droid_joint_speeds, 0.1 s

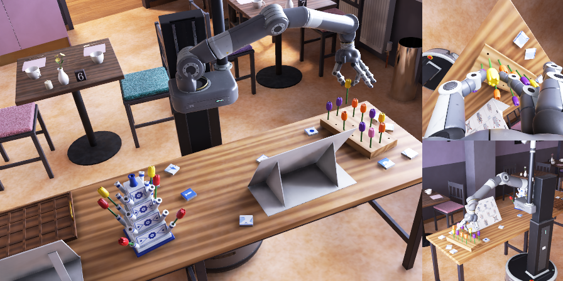R joints -81 63 28 55 -58 78 39, 52 741 212, 13 5 -99, 66 74 13, 22, tips 0 -24 176, 30 110 169, 0 21 178, -30 111 168. Torso joints 816. Base. Camera 1730 -144 1296, -79 9 -60, 19 98 -10

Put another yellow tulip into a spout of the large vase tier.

[0.04, -0.21, 0.00, 0.08, 0.03, 0.15, -0.11, 0.95, 0.000, 0.000, 0.000, 0.000, 0.000, 0.000, 0.000, 0.000, 0.000, 0.000, -0.022, 0.017, -0.002, 0.000, 0.000, 0.00]
